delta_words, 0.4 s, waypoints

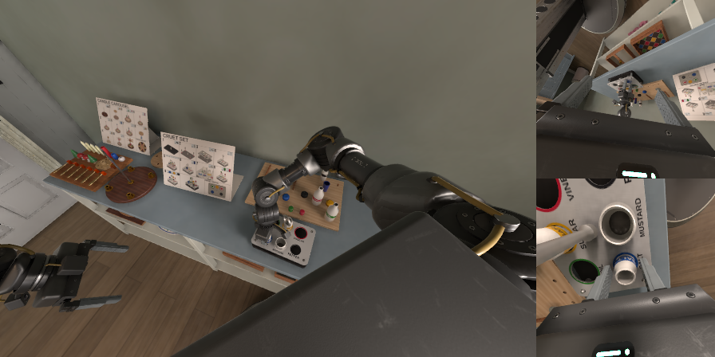R -5 745 311, 0 100 0, -38 0 -92, 49. L -375 496 114, 54 82 19, -33 0 94, 110. Base. Camera 815, 0 76 65, 100 0 0

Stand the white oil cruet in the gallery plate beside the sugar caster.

R right 1 up 53 away 7 tipaway 0 L right 0 tipaway 0 B500500500
